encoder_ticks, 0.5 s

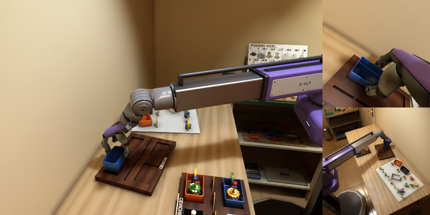R joints -26 87 278 -17 -58 37, 828 346 72, -8 4 -100, 99 -9 -8, 51, tips 16 13 122, 23 79 123, 6 79 123, -7 29 64, -17 31 56. Torso joints 687. Base. Camera 522 957 599, 20 -87 -46, -97 -23 1
1753,3033,278,1856,1385,2468,51,16,13,122,23,79,123,6,79,123,-7,29,64,-17,31,56,687,0,0,2048

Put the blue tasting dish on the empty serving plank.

1754,3030,277,1857,1389,2468,36,16,37,117,23,67,122,6,65,120,-8,29,63,-16,31,58,687,0,0,2048
